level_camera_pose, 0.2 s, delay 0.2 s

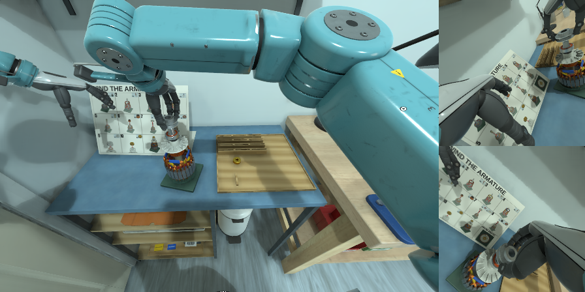R -145 221 356, -3 100 0, 14 1 99, 42, tips 15 18 124, 21 75 125, 4 75 125. L -402 236 415, 15 99 -2, -57 7 -82, 96, tips 15 12 123, 21 -106 124, 4 -106 125. Base. Head -12 42. Camera 1303, 0 67 74, 100 0 0
R464555339497600500514501599042t500500500i500500500m500500500 L399559354515599498443507418096t500500500i500500500m500500500 B500500500 E500500

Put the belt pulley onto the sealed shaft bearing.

R464560339497600500514501599028t502520496i499487498m500494498
